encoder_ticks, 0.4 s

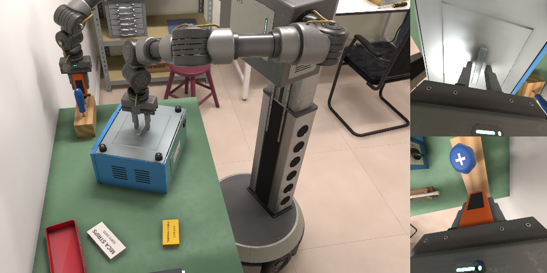R joints 95 36 -125 65 -63 17 53, 611 -426 158, 0 0 -100, 93 -37 0, 42. L joints 96 -15 -119 72 -62 15 47, 509 -72 166, 0 0 -100, 73 -68 0, 30. Torso joints 836. Base. Camera 878 906 1040, -40 -63 -67, -85 53 2
3134,2459,631,2788,1333,2237,2655,42,3145,1873,693,2866,1343,2220,2580,30,836,0,0,2048

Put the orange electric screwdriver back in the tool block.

3135,2461,632,2792,1333,2234,2657,70,3145,1873,691,2866,1345,2220,2575,0,836,0,0,2048
